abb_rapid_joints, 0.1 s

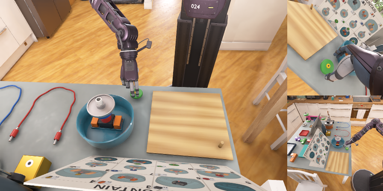R joints 99 60 -121 117 50 -41 58, 487 -186 917, 0 0 -100, 94 35 0, 62, tips 12 2 104, 20 77 105, 5 76 105, -9 34 56, -18 32 50. Torso joints 676. Base. Camera 922 28 1433, -60 -25 -76, -32 95 -6
MoveAbsJ [99.3,59.6,-121.4,117.1,49.8,-41.2,57.8], vmax, fine, tool0;
g_MoveTo 62.0;
Set_thumb [12.4,1.9,104.2];
Set_index [20.0,76.6,105.2];
Set_middle [5.2,76.4,105.3];
Set_ring [-8.5,33.5,55.7];
Set_little [-18.0,32.5,50.1];
Set_torso [675.6];
Set_base [0.0,0.0,0.0];

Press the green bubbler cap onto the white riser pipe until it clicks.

MoveAbsJ [97.6,59.3,-121.2,116.6,48.0,-40.7,58.8], vmax, fine, tool0;
g_MoveTo 62.1;
Set_thumb [12.5,1.9,104.0];
Set_index [20.0,76.2,105.2];
Set_middle [5.1,76.6,105.3];
Set_ring [-8.6,33.6,55.6];
Set_little [-17.7,32.5,50.2];
Set_base [-0.1,-0.1,0.0];
